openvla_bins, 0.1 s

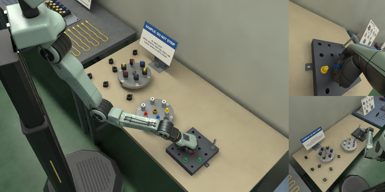R 229 290 1642, 2 66 75, 100 -2 -1, 4, tips 22 39 128, 24 70 130, 8 52 89, -13 48 79. Base. Camera 2328, 0 -66 -75

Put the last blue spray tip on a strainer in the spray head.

128 128 128 128 128 128 0 128 128 128 128 127 128 128 128 128 128 128 128 128 128 128
